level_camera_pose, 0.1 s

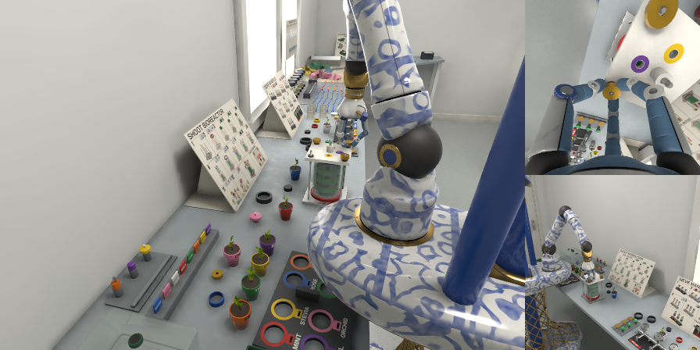R 274 404 953, -1 100 0, -93 -1 37, 21, tips 0 -19 146, 15 7 146, -16 11 146. Base. Camera 602, -1 48 88, 100 2 0
R568601488499600500407499537021t500500500i500500500m500500500 B500500500

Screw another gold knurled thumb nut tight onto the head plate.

R569601489499600500438499578006t500510496i486494492m513491493
